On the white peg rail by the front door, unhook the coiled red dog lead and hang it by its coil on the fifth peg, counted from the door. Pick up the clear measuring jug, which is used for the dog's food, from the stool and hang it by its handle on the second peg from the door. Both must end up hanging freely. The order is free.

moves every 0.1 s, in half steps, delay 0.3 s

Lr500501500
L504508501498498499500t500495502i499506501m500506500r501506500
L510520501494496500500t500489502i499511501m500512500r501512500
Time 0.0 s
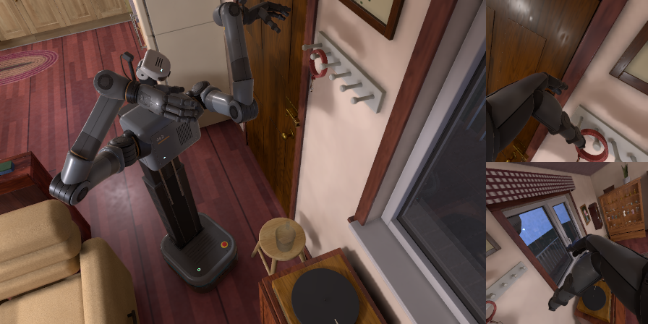C550 R449656446583541538546488412096t517487622i529606624m506607625r482607621e352707408 L526661560587541472465510407096t517513622i529394624m506393625r482393621e487715498

L519540499489492503500i499511501m500512500r501512500
L526558497482488503500t500489500i499512500m500512500r501512500
L530570490479482502500t500490500i499512500m500512500r501512500
L531576486474478503500t500490500i499511500m500512500r501512500
R500500500 L528574481474474505500t500488500i499511500m500512500r501512500
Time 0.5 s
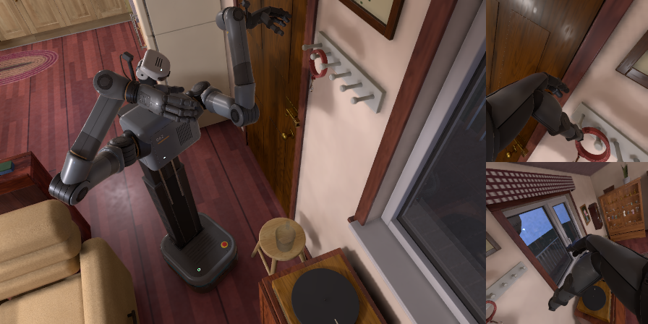C550 R449656446583541538546488412096t517487622i529606624m506607625r482607621e352707408 L530671560588540474472500404074t517499624i528409625m506408625r483409621e488722497

L524566476476474503500t500489500i499512500m500512500r501512500
L517558470478472504500t500491500i499510500m500510500r500505500
L513552468478470504500t500491500i499505500m500505500r500505500
L510544465479470502500t500497499i500503499r500503500
L509540463479470502500t501484497i499510498m500506499
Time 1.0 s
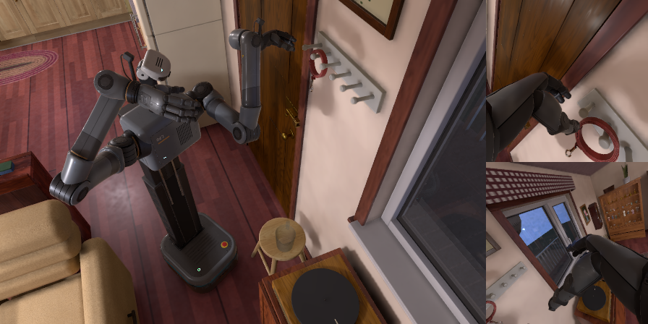C550 R449656446583541538546489412096t517487622i529606624m506607625r482607621e352707408 L536688554591538486494479402043t517485624i526426625m506425625r485424621e487743494

L506534464480472503500t500498500i500501500m500501500
L503528468485476502500t500493499i500503500m500503499
L501518475489482501500t499505501i500495501m500498500
L501512484491488502500
L501506490494494500500
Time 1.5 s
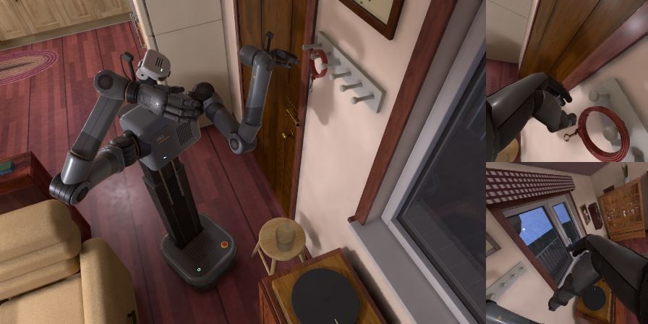C550 R449656446583541538546489412096t517487622i529606624m506607625r482607621e352707408 L538698546592539504520462409028t517475623i526431624m506429624r485427621e483754493

hold
L500500500
L500500500499500502500
hold
hold
L511502505
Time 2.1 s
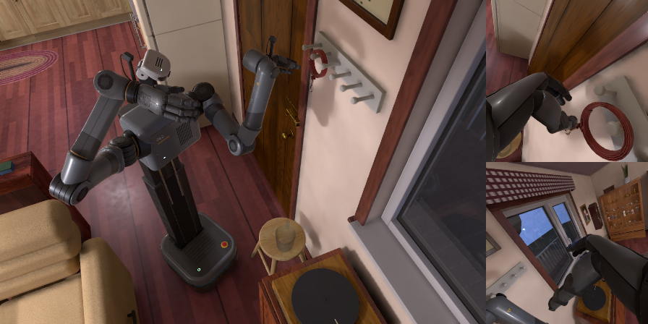C550 R449656446583541538546488412096t517487622i529606624m506607625r482607621e352707408 L538700543592539508525458413034t517478623i526428625m506428624r485427621e482755492

L524502511501500498500
L537504515
L548504520
L552502521500498500500
L546502520
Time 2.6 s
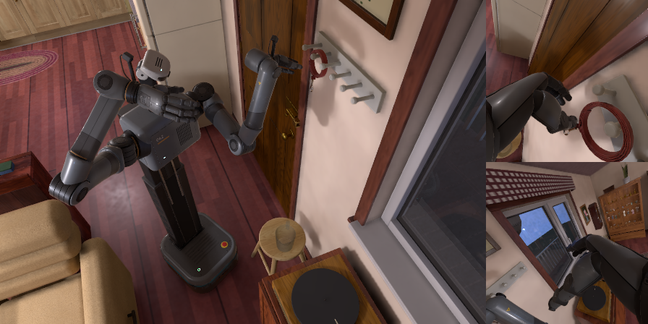C550 R449656446583541538546489412096t517487622i529606624m506607625r482607621e352707408 L542700544592539508525459413034t517478623i526428625m506428624r485427621e484755494

L535500514
L526498510
L513498504
hold
L498500501
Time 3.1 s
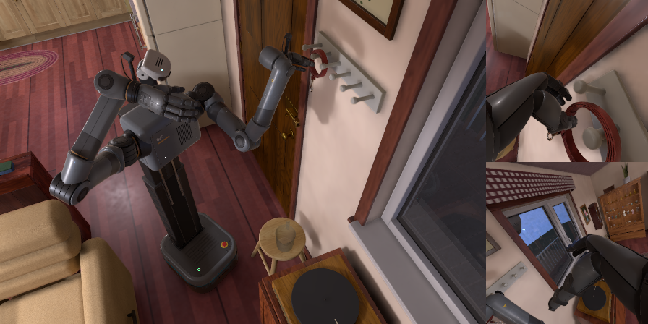C550 R449656446583541538546489412096t517487622i529606624m506607625r482607621e352707408 L554701549592539509526459413034t517478623i526428625m506428624r485427621e489753497

hold
hold
hold
Lt500495500i500505500m500504500r500505500
L500500500
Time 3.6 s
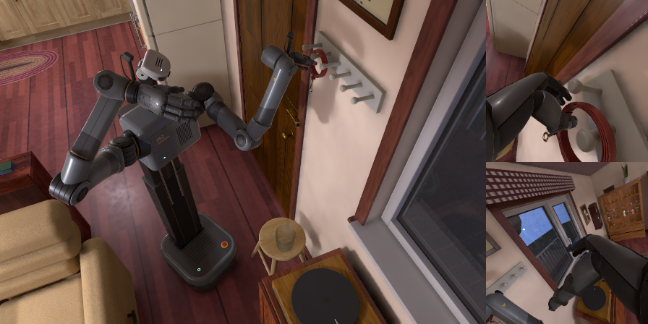C550 R449656446583541538546489412096t517487622i529606624m506607625r482607621e352707408 L555701549592539509526458413034t517478623i526428625m506428624r485427621e489753497

Lt500495500i500505500m500504500r500505500
Lt500496500i500505500m500504500r500505500
Lt500496500i500505500m500504500r500505500
Li500505500m500504500r500505500
Lt500496500i499505500m500504500r500505500
Lt500496500i499505500m500504500r500505500
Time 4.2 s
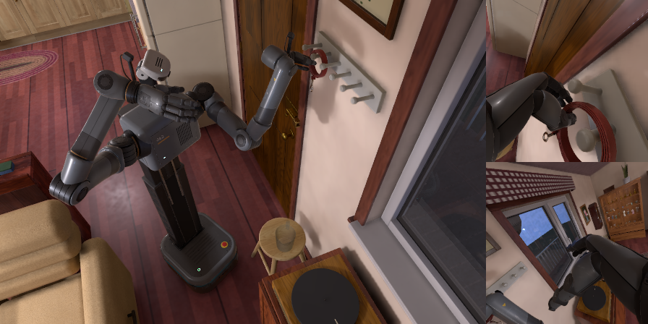C550 R449656446583541538546489412096t517487622i529606624m506607625r482607621e352707408 L555701549592539509526459413020t517472623i525436625m506434624r486435621e489753497

Lt500496500i499506500m500504500r500505500
Lt500501500i499506500m500504500r500505500
Li500501499m500504500r500506500
Lm500504500r500506500
Lm500504500
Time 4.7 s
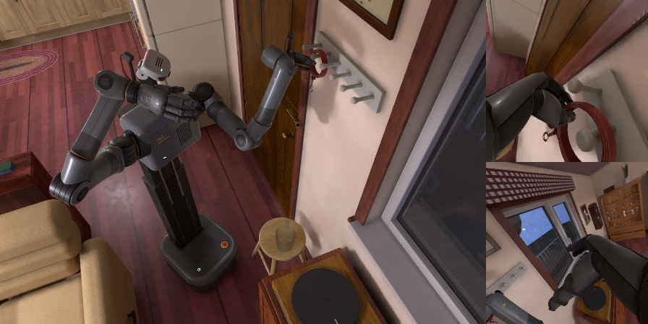C550 R449656446583541538546489412096t517487622i529606624m506607625r482607621e352707408 L555701549592539509526459413012t517469624i524442626m506440624r486442621e489753497

Lm500504500
Li500499500m500505500
Lt501494499i500501500m500501500
Lt501485496i500506498m500502498
Lt502478493i499510496m500504497
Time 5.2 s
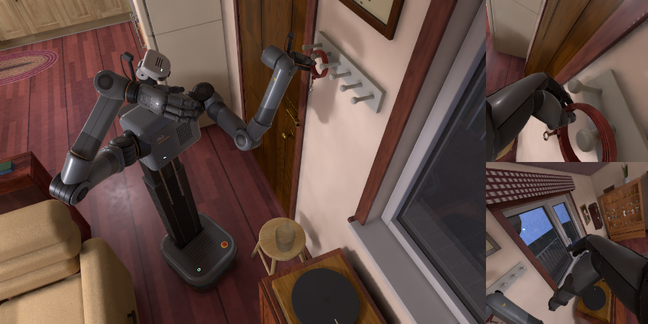C550 R449656446583541538546489412096t517487622i529606624m506607625r482607621e352707408 L555701549592539509526459413011t517471624i525442624m506446625r487448621e489753497

Lm500506496
Lt502482494i499510496m500507496
Lm500507497
hold
hold
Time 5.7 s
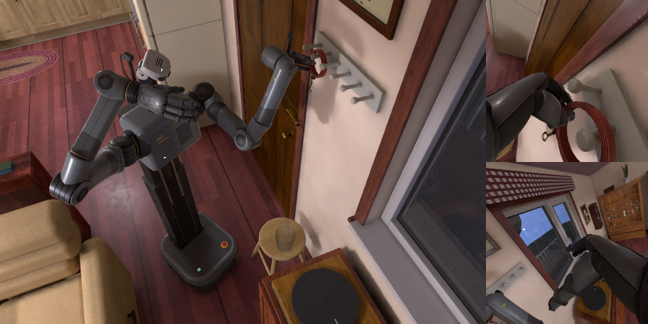C550 R449656446583541538546489412096t517487622i529606624m506607625r482607621e352707408 L555701549592539509526458413007t517467623i524443624m506444625r487448621e489753497

L494488498
L485476496
L462478487t503481494i499511496m500508496r500503498
L445488476t503483494i499510496
L445496461501502498500t503480493i499511496m500509496
L460498445t503477491i499513495
L493498423500504500500t503475490i499514494m500510495
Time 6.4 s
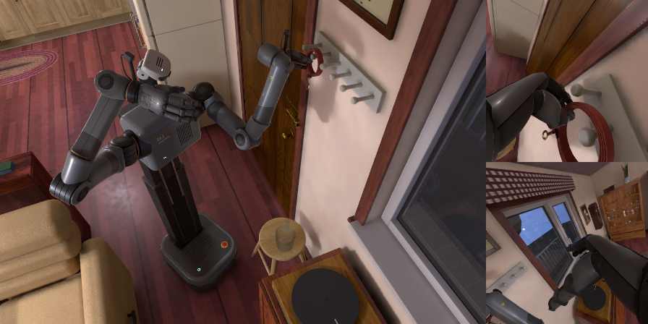C550 R449656446583541538546488412096t517487622i529606624m506607625r482607621e352707408 L546697546592539509526458413007t516467623i524443624m506444624r487449620e487751495

L527500408501506502500e488506492
L544502400501508502500e498502499
L548502399500508500500e497496497
L544500400500508500500e497488495
L539498401500508500500e496480493
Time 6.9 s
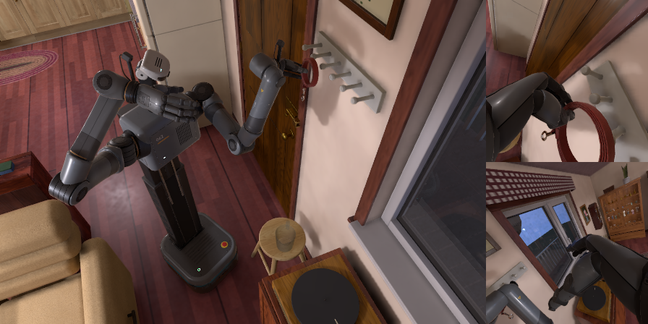C550 R449656446583541538546489412096t517487622i529606624m506607625r482607621e352707408 L549697523592539505522460411006t516466623i524443624m506444625r487449620e483753492

L534498410500508500500e499480496
L531498422498508499500e502480499
L524498445498506499500e499484498
L516500467
L508500486
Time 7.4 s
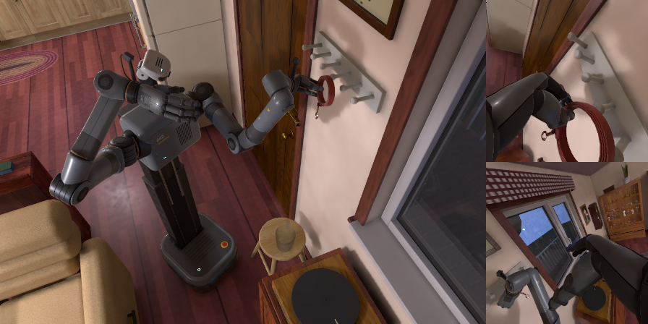C550 R449656446583541538546489412096t517487622i529606624m506607625r482607621e352707408 L557697500592539500517460410006t516466623i524443624m506444625r487449620e482749491

L503498497500502500500
hold
hold
hold
hold
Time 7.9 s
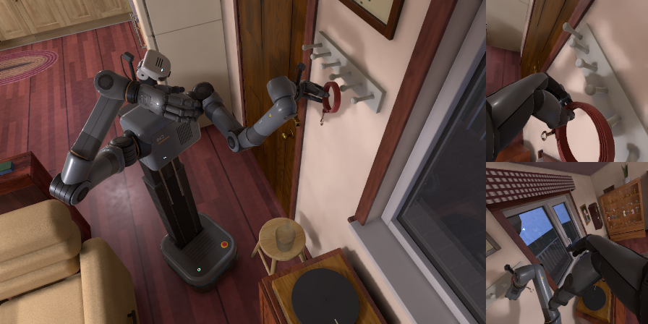C550 R449656446583541538546488412096t517487622i529606624m506607625r482607621e352707408 L560697495592539499516460410006t516466623i524443624m506444625r487449620e482747490

L511500505
L522498511
L535498516
L542498519
L546500520
L546500520
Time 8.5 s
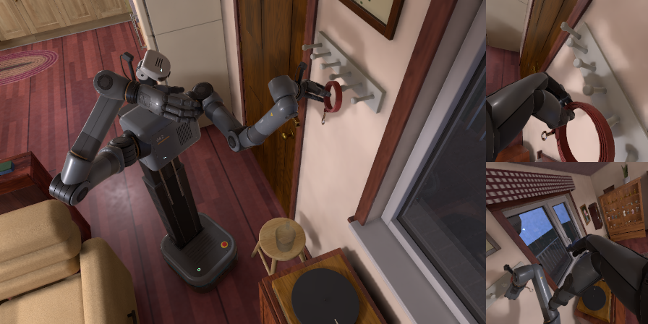C550 R449656446583541538546489412096t517487622i529606624m506607625r482607621e352707408 L564697497592539499516460410006t516466623i524443624m506444625r487449620e484746492

L537506515t505476490m500511494r500501500
L526510512
L513516506
L504518501
hold
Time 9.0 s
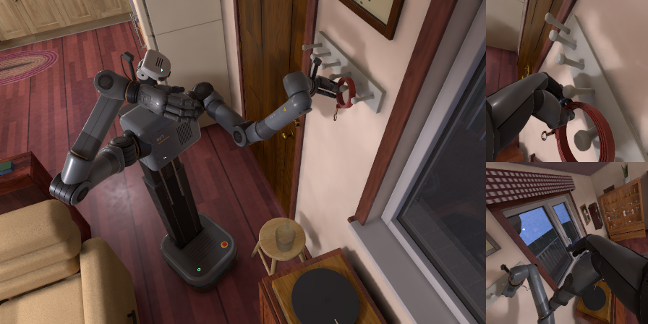C550 R449656446583541538546489412096t517487622i529606624m506607625r482607621e352707408 L574698501592539499516460410006t517466623i524443624m506444624r487449621e488743495

hold
hold
L499500502t503481494i499511496m500508496
Lt501494499i500504499m500503499
Lt500501500i500499500m500499500r500499500
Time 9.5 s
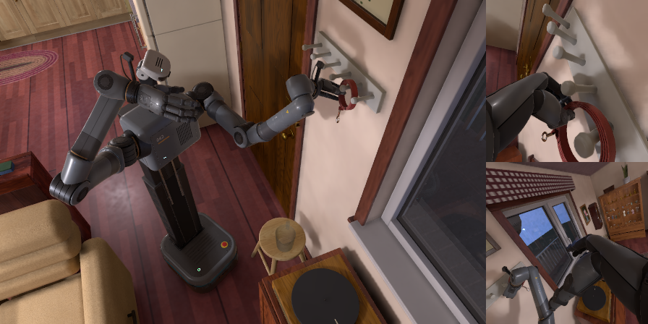C550 R449656446583541538546489412096t517487622i529606624m506607625r482607621e352707408 L576701502592539499515460410006t517466623i524443624m506445624r487449621e488746495

Li500499500r500498500
Lt500501500i500498500m500498500r500497500
Lt500501500i500498500m500498500r500497500
Lt500505500i501494500m500492500r499493500
Lt500510500i501490500m500488500r499489500
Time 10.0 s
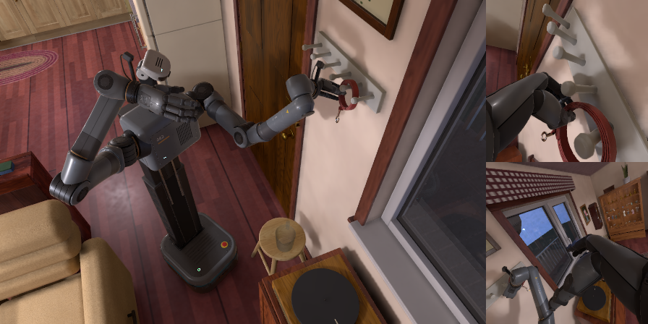C550 R449656446583541538546489412096t517487622i529606624m506607625r482607621e352707408 L576701502592539499515460410011t517469623i525441624m506443625r487448620e488746495

Lt500508500r499485500
Lt500504500r499489500
Lr499493501
Lt500499500
hold
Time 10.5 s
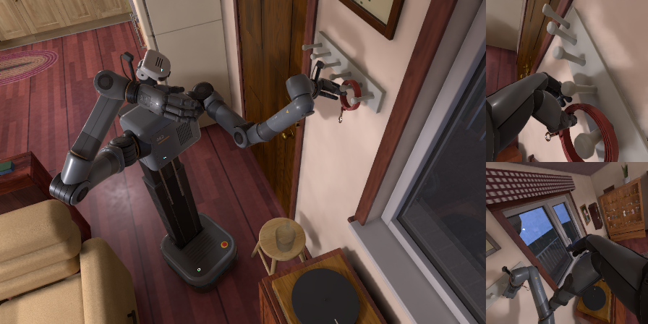C550 R449656446583541538546489412096t517487622i529606624m506607625r482607621e352707408 L576701502592539499516460410030t517477623i526431624m506430625r485432620e488746495

hold
hold
hold
hold
hold
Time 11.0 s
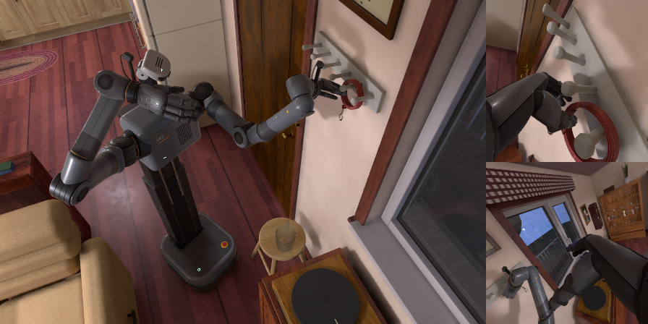C550 R449656446583541538546489412096t517487622i529606624m506607625r482607621e352707408 L576701502592539499516460410030t517477623i526431624m506430625r485430621e488746495

hold
Rr500499500
Rr502480501
Rr504448488
Rr505437458
Rr503457448
Rr501484459
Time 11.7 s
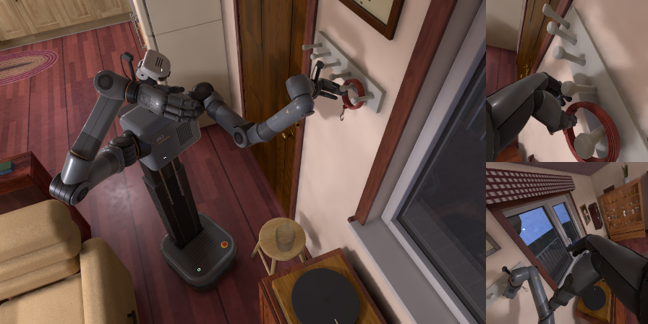C550 R449656446583541538546489412096t517487622i529606624m506607625r485570617e352707408 L576701502592539499516460410030t517477623i526431624m506430625r485430621e488746495

hold
Rr500500494
R502502501t500502501i500498501m500497500 L496500499
R508512502498496501500t500508502i499492501m500492500 L485500496
R517526505495492503500t500511502i499489501m500488500 L472500490
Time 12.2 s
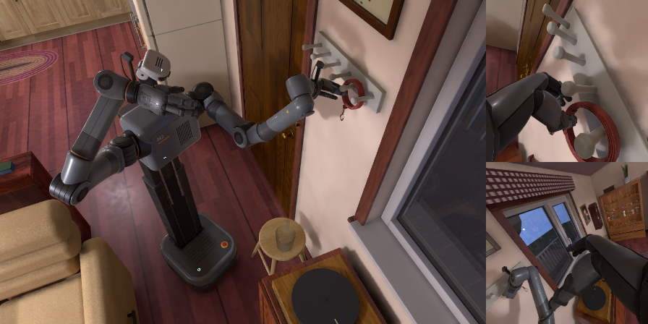C550 R449656446583541538546489412096t517487622i529606624m506607625r487540568e352707408 L576701502592539499515460410030t517477623i526431624m506430625r485430621e488746495

R529544506490486505500t500510501i499488500m500488500 L454500480
R539560509488482507500t500512500i499489500m500488500 L438500478
R549574512485478508500t500510500i499488500m500488500 L430504490502496499500
R554584516481474509500t500510500i499488500m500488500 L432510511504492499500
R559590519479474508500t500511500i499490500m500489500 L444518548508486500500
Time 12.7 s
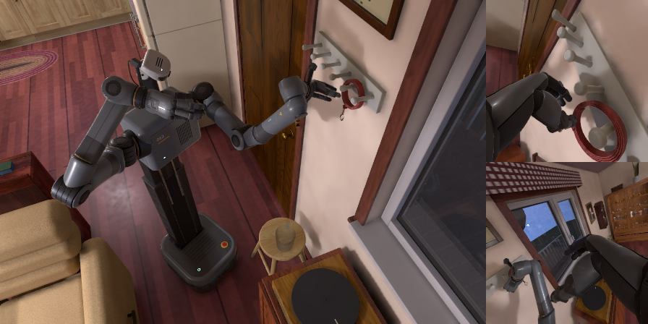C550 R455665448577547543555485418075t517500624i528591625m506592625r487540567e353711406 L566701498592539498515460410030t517477623i526431624m506430625r485430621e484749492

R558592521479476508500t500510500i500495500m500495500e523528486 L456524581513482500500e510558524
R557590525479476506500t500498500i500499500m500499500e526526489 L459528597515480500500
R555590526479478506500t500507499i500494499m500494499r500500499 L459530598515478500500
R551592525479478506500t500500499i500499500m500498500r500499500 L458528596515478498500
R548592522478478504500t500504500r500500501 L456526593515478498500
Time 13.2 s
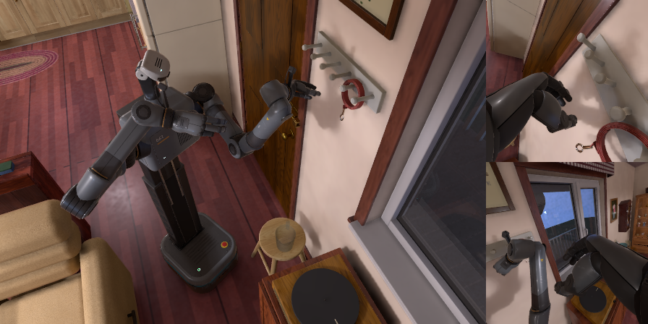C550 R470689452562561549573476436048t517514624i526578625m506579625r487540567e359719402 L551706513592537513526468409030t517477623i526431624m506430625r485430621e483762495

R546592522479480502500r500500501 L455528591515478498500
R545594524477482502500 L454528593513478498500
R544594527476484503500 L456528595513478500500
R544594529476484503500e544526500 L458528596515478500500
R541594531477484502500e543530502 L458528596515478498500
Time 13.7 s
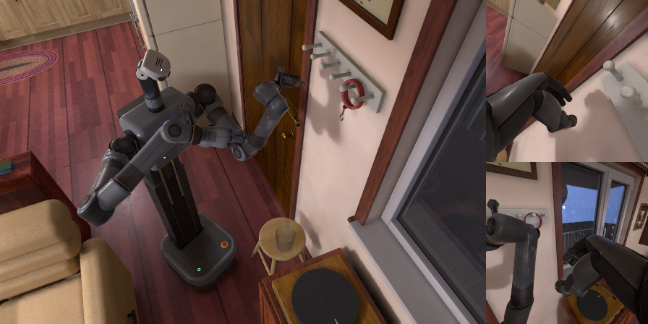C550 R483715458550574545585468458044t517516624i526577625m506577625r487540567e370728399 L539713538588532534542478412030t517477623i526431624m506430625r485430621e485778506

R539594530477486500500e545534503 L456528593515478498500e503556574
R537596530475488501500 L457528592515478498500e499554577
R535596529475488501500 L457528592513478498500e488550571
R534596533475488501500 L456528593513478498500
R532596532475490499500 L456528593513480500500
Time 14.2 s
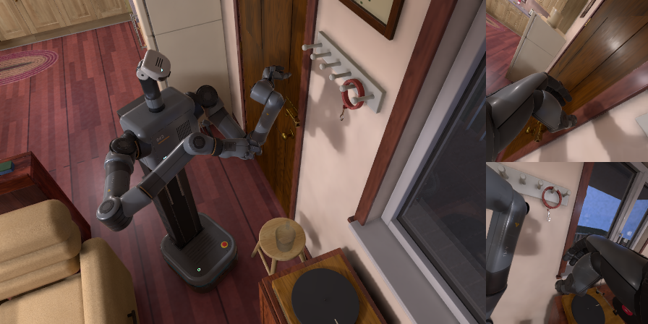C550 R494742466543584533590463478044t517517624i526577625m506577625r487540567e383737400 L528721564580525554558489419030t517477623i526431624m506430625r485430621e485793523

R530598534473492498500 L457528592513480500500
R530600534473492500500 L457528592515478498500
R529598536473494500500e552536528 L457528592515478498500
R527598537473494500500e548534529 L457528592513480498500
R524598538473496500500e548536535 L457528592513480498500e438532571
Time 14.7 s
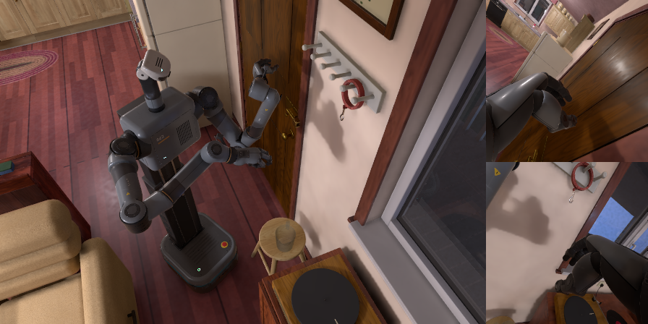C550 R503769474539591515592461496044t517517624i526577625m506577625r487540567e396748405 L516728590569516571572497431030t517477623i526431624m506430625r485430621e476806541

R522600538473498500500e549538539 L457528592513480498500e431526593
R520600537473498500500e549538546 L457528592513478498500e427518587
R520602539472498502500e548538549 L457528590513480498500e426512562
R519602541472500502500e550536556 L464526581513482500500e435508537
R518602539472502502500e548536564 L470522568510484501500e448504527
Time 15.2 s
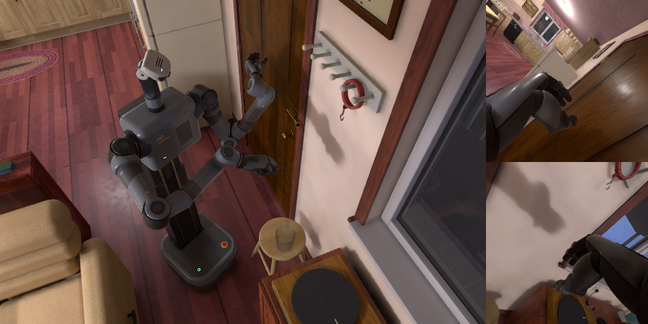C550 R510796483538592493592463509044t517517624i526577625m506577625r487540567e410758414 L504736616554505584584504446030t517477623i526431624m506430625r485430621e459814563

R516600538472504502500e546536570 L478516548506488500500e466500517
R514600539472504504500e542536577 L485510529504492499500
R512590537474504503500e536534577 L494506515
R509578532479504502500
R506556523485502502500
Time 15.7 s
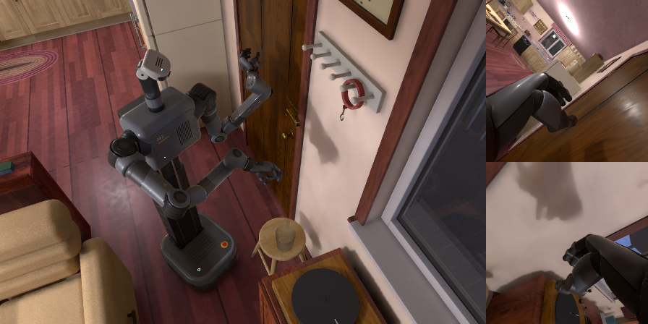C550 R515824493534588468594470517044t517517624i526577625m506577625r487540567e423768432 L497741633543497590590507457030t517477623i526431624m506430625r485430621e446815570

R504536514489502503500 L499498498
R501516504
R499504502
hold
hold
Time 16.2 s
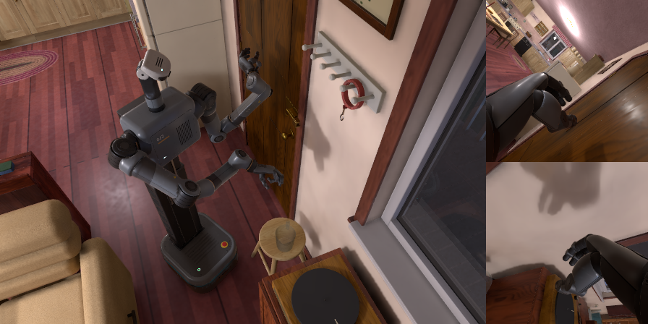C550 R517837498531584455595474518044t517517624i526577625m506577625r487540567e428773445 L497741633543497590590507457030t517477623i526431624m506430625r485430621e446815570

hold
R500502500 L500502500
R500508500e502506499 L500508500e500508500
R498516499e502514499 L498516499e500518500
R498522499e501522498 L500522500e502524501
R500528500e500530500 L500528500e502530501
R500534500e500536500 L500534500e502536501
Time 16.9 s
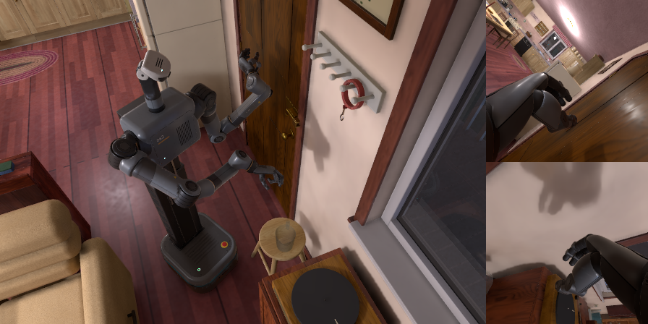C550 R516840498531584455595474518044t517517624i526577625m506577625r487540567e428775445 L496744633543497590590507457030t517477623i526431624m506430625r485430621e445817570

R500540500e500540500 L500540500e500540500
R500546500e499544502 L500546500e494542498
R500552500e499546504 L501552498e489544495
R500548500e499544502 L499548498e493542496
R500544500e500542500 L498544499e498542499
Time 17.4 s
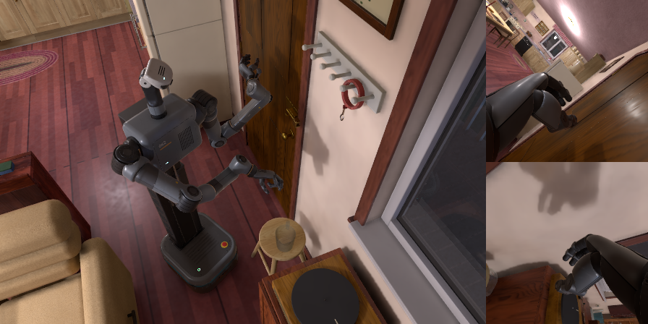C550 R517851498531584455595474518044t517517624i526577625m506577625r487540567e428785445 L497755633543497590590507457030t517477623i526431624m506430625r485430621e445826570

R500540500e501542498 L500540500e502542501
R500538500e501542498 L500540500e504542501
R500542500e500544500 L500542500e500542500
R498542499e500542500 L500540500e500542500
R498542499e500540500 L500540500e500540500
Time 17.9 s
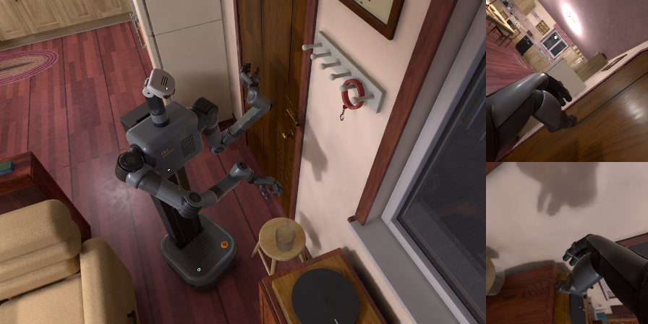C550 R517861498531584455595474518044t517517624i526577625m506577625r487540567e427797446 L497765633543497590590507457030t517477623i526431624m506430625r485430621e444838569

R501538498e501540498 L498540499e500540500
R500540500e500542500 L498542499e498542499
R500540500e500542500 L500540500e502542501
R500544500e500542500 L500542500e500542500
R500542500e500542500 L500542500e500542500
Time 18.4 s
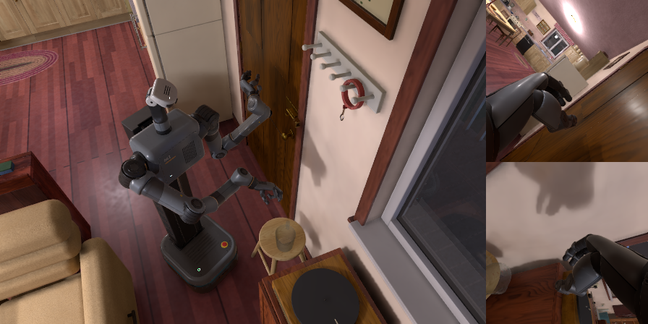C550 R517873498531584455595474518044t517517624i526577625m506577625r487540567e427808446 L497777633543497590590507457030t517477623i526431624m506430625r485430621e444849569

R500540500e500542500 L500540500e502542501
R500538500e501540498 L500538500e504542501
R498542499e500542500 L500542500e500542500
R498542499e500542500 L500542500e498542499
R500542500e500542500 L498540499e498542499
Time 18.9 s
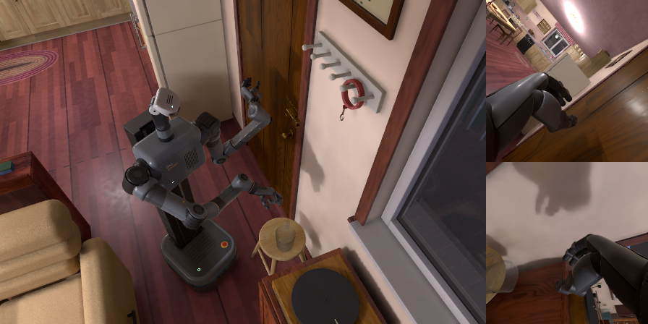C550 R517884498531584455595474518044t517517624i526577625m506577625r487540567e427819446 L497788633543497590590507457030t517477623i526431624m506430625r485430621e444860570

R500540500e500540500 L498540499e500542500
R500542500e500542500 L500542500e498542499
R500542500e500542500 L500542500e500540500
R500540500e500540500 L500540500e502542501
R500540500e500542500 L500542500e500542500
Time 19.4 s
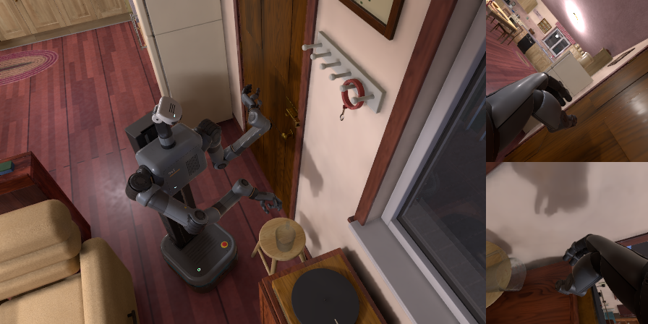C550 R517897498531584455595474518044t517517624i526577625m506577625r487540567e427830446 L497800633543497590590507457030t517477623i526431624m506430625r485430621e444872569

R500540500e500540500 L500540500e502542501
R500542500e500542500 L500540500e500542500
R500540500e501540498 L498538499e502540501
R500538500e501540498 L498540499e500542500
R498542499e500542500 L500544500e498542499
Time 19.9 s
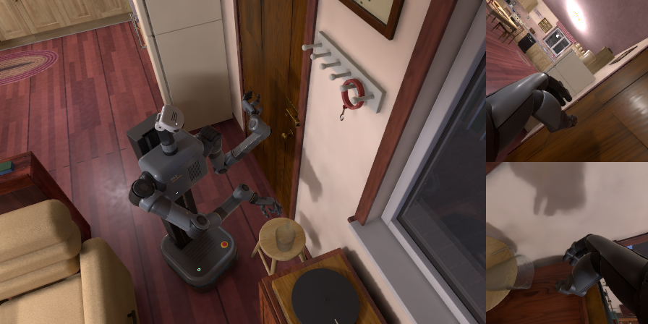C550 R517908498531584455595474518044t517517624i526577625m506577625r487540567e427842446 L497812633543497590590507457030t517477623i526431624m506430625r485430621e444883570

R498542499e500542500 L500542500e498542499
R500540500e500542500 L500540500e502540501
R500540500e500542500 L500540500e502542501
R500544500e500542500 L500542500e500542500
R500542500e500540500 L500540500e500542500
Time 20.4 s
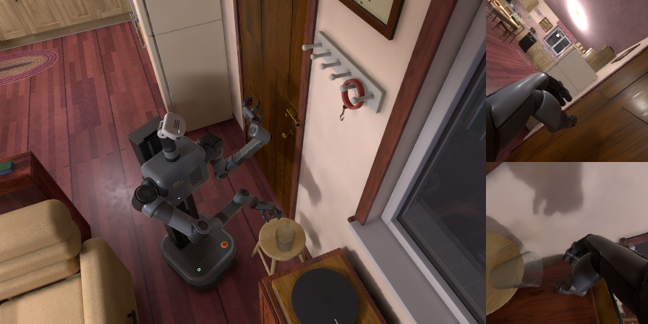C550 R516918498531584455595474518044t517517624i526577625m506577625r487540567e427853446 L497822633543497590590507457030t517477623i526431624m506430625r485430621e444894570

R500538500e500540500 L500538500e502540501
R500538500e500540500 L498538499e500540500
R500540500e500540500 L498540499e500540500
R500536500e501538498 L500536500e504540501
R500530500e501536496 L500530500e509538505
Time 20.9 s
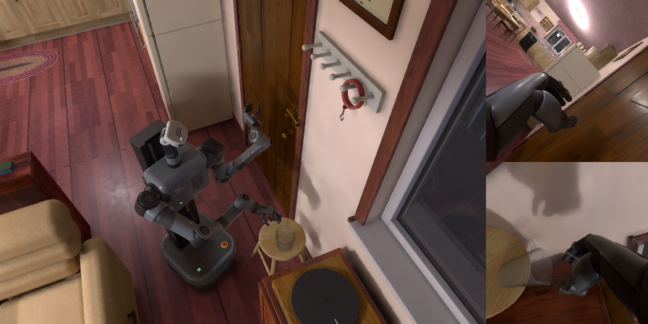C550 R517929498531584455595474518044t517517624i526577625m506577625r487540567e427864446 L497833633543497590590507457030t517477623i526431624m506430625r485430621e444905570

R500524500e501530496 L500524500e509532505
R498516499e501520498 L500518500e506522502
R498510499 L500510500e500512500
hold
R500502500
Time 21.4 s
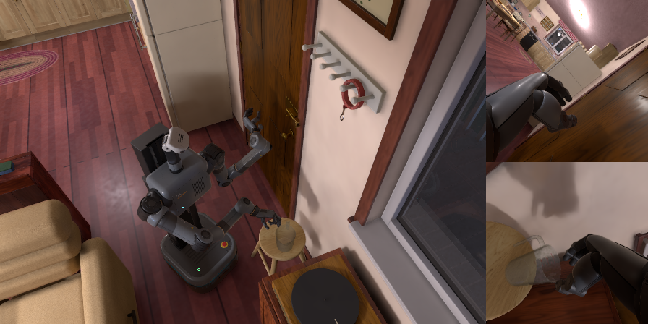C550 R516936498531584455595474518044t517517624i526577625m506577625r487540567e428872445 L497840633543497590590507457030t517477623i526431624m506430625r485430621e446914570

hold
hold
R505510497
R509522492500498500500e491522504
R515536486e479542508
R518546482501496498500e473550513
